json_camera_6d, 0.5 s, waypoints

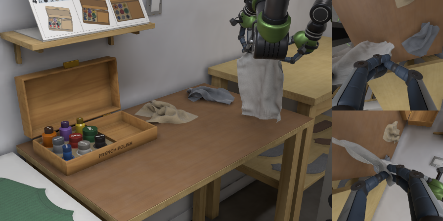R 414 -199 1590, -70 39 60, -64 -72 -28, 0, tips 0 -5 141, 12 7 144, -12 6 144. L 316 -244 1695, -1 92 39, -41 -36 84, 0, tips 0 0 140, 12 -2 143, -12 -9 145. Base. Camera 1527, 1 -92 -39
{"right": {"position": [0.414, -0.199, 1.590], "rotation": [-0.320, 0.580, -0.749, -0.640, -0.715, -0.281], "gripper": 0.000, "thumb": [0.000, -0.005, 0.141], "index": [0.012, 0.007, 0.144], "middle": [-0.012, 0.006, 0.144]}, "left": {"position": [0.316, -0.244, 1.695], "rotation": [-0.914, 0.151, -0.377, -0.406, -0.358, 0.841], "gripper": 0.000, "thumb": [0.000, 0.000, 0.140], "index": [0.012, -0.002, 0.143], "middle": [-0.012, -0.009, 0.145]}, "base": [0.000, 0.000, 0.000]}

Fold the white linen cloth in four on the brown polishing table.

{"right": {"position": [0.444, -0.179, 1.620], "rotation": [-0.299, 0.557, -0.774, -0.674, -0.698, -0.242], "gripper": 0.000, "thumb": [0.000, 0.015, 0.130], "index": [0.012, -0.011, 0.135], "middle": [-0.012, -0.011, 0.135]}, "left": {"position": [0.346, -0.246, 1.716], "rotation": [-0.913, 0.150, -0.380, -0.408, -0.360, 0.839], "gripper": 0.000, "thumb": [0.000, -0.017, 0.129], "index": [0.012, 0.012, 0.136], "middle": [-0.012, 0.010, 0.136]}, "base": [0.000, 0.000, 0.000]}
